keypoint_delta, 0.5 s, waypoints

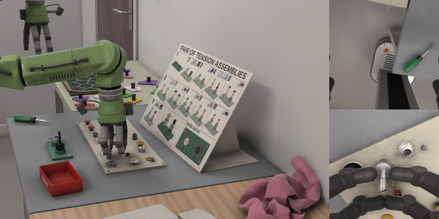R -117 561 1285, 7 100 0, 5 0 100, 13, tips 19 -15 131, 18 14 131, -18 6 129, -18 -6 130. L -401 386 1689, -1 100 0, 48 0 -88, 126, tips 18 74 147, 18 -74 147, -18 -74 147, -18 74 147. Base. Camera 587, 1 32 95, 100 -2 0

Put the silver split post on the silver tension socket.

R499481500501500513499500488t500507496i500491495m500494497r500506497 L500500500 B500500500
